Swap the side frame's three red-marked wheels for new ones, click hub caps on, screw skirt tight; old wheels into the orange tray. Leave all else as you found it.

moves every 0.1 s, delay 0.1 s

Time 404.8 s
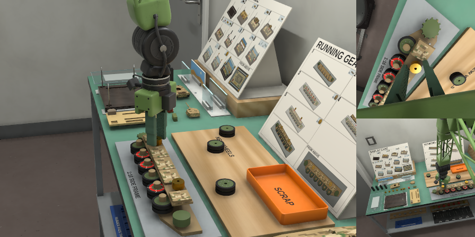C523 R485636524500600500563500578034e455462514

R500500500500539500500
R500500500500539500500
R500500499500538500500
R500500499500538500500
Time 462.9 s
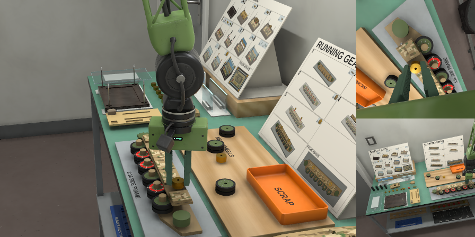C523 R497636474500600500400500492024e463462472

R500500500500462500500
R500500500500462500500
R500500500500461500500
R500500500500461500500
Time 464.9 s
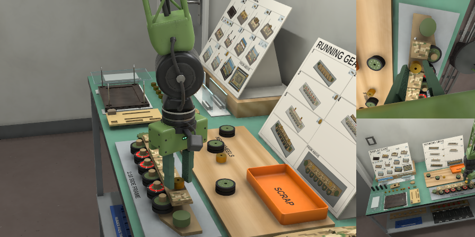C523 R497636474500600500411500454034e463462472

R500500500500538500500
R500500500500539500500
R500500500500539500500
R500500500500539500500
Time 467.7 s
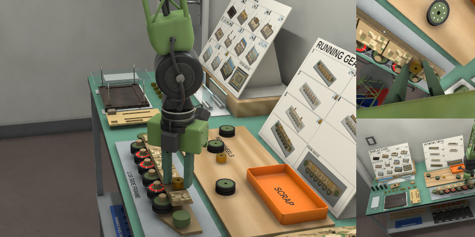C523 R497636474500600500583500445034e463462472

R500500500500538500500
R500500500500538500500
R500500500500536500500
R500500500500522500500
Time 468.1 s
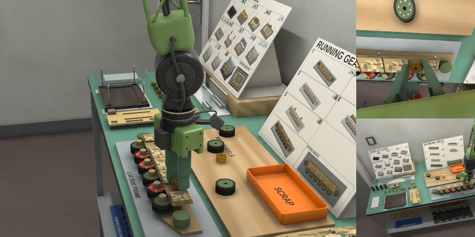C523 R497636474500600500538500408034e463462472

R500500500500508500500
hold
hold
R500500500500491500466
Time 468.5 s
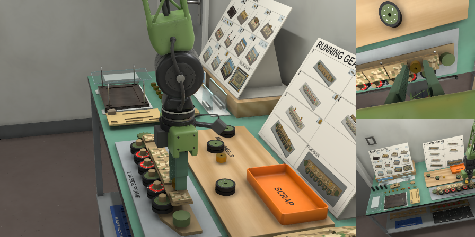C523 R497636474500600500525500403034e463462472

R500500500500481500500
R500500500500472500500
R500500500500465500500
R500500500500462500500
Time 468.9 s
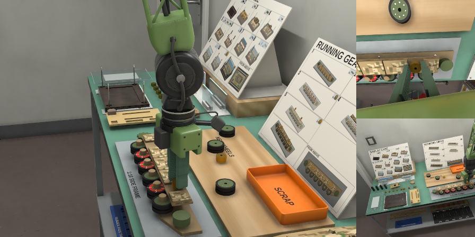C523 R497636474500600500556500417024e463462472

R500500500500461500500
R500500500500461500500
R500500500500461500500
R500500500500461500500
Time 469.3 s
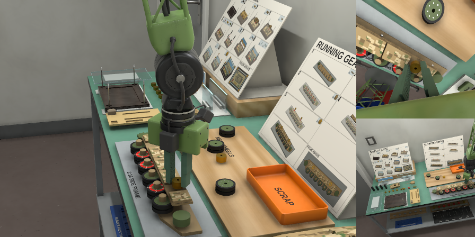C523 R497636474500600500593500463024e463462472

R500500500500461500500
R500500500500461500500
R500500500500461500500
R500500500500461500500
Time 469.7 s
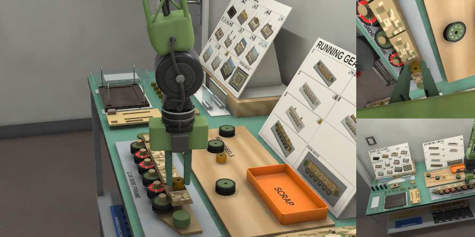C523 R497636474500600500597500522024e463462472

R499500500500461500500
R499500500500461500500
R499500500500461500500
R499500500500461500500
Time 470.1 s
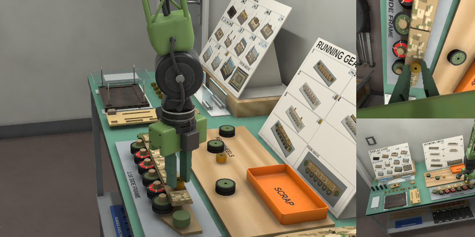C523 R497636474500600500568500574024e463462472

R499500500500461500500
R499500500500461500500
R499500500500461500500
R499500500500461500500
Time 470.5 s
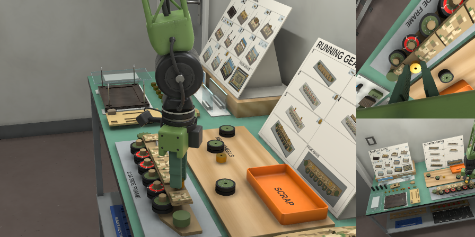C523 R497636474500600500514500599024e463462472

R499500500500461500500
R499500500500461500500
R499500500500461500500
R499500500500461500500
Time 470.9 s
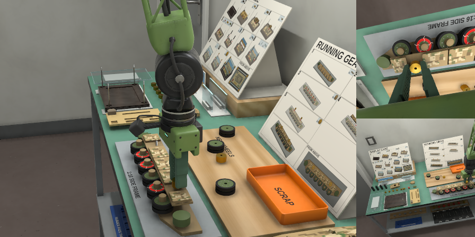C523 R497636474500600500455500590024e463462472

R499500500499461500500
R499500500499461500500
R499500500500461500500
R499500499500462500500
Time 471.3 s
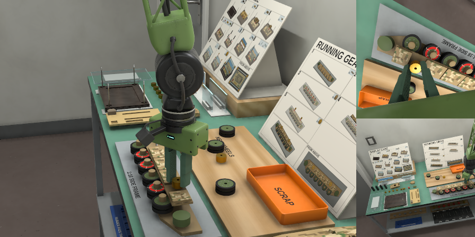C523 R497636474500600500412500548024e463462472

R499500499500461500500
R499500500500461500500
R499500500500461500500
R500500500500461500500
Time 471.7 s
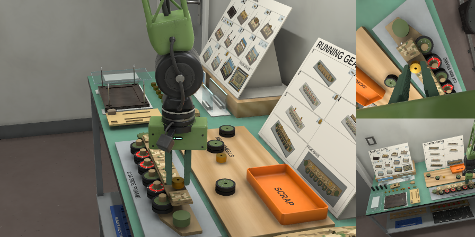C523 R497636474500600500400500498024e463462472

R500500499499461500500
R500500499500461500500
R500500500500461500500
R500499500500461500500
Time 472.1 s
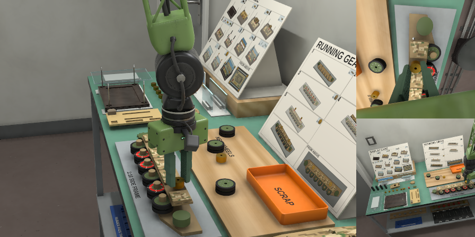C523 R497636474500600500423500436024e463462472

R500499500500461500500
R500499500500462500500
R500499500500464500500
R500499500500478500500
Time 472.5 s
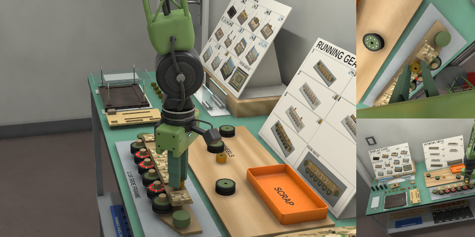C523 R497636474500600500473500404024e463462472

R500500500500493500500
R500500500
hold
R500498500
